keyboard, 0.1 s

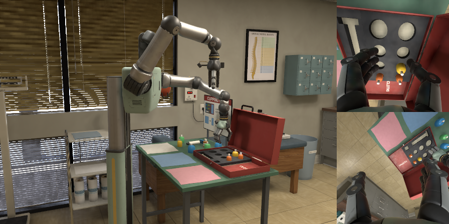R 260 98 1610, 0 100 0, 17 0 98, 126, tips 0 -75 145, 23 74 147, 0 74 147, -23 74 147. L 390 504 1928, 1 100 1, 93 -1 38, 65, tips 0 42 145, 23 -40 146, 0 -40 146, -23 -41 146. Base. Camera 631, 0 15 99, 100 0 0

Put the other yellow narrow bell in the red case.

L> a16 r1 w14
